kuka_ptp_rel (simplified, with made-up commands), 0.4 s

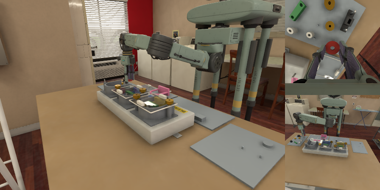R joints -1 106 82 104 73 93 -34, 515 -386 52, 0 -1 -100, -94 -33 0, 40. Torso joints 588. Base. Camera 1073 501 309, -56 -75 -34, -79 61 -3

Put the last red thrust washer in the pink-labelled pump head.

PTP_REL {A1 -7.23, A2 2.33, A3 -5.14, A4 -4.03, A5 -3.18, A6 5.94, A7 11.64}
GRIP(33.9)
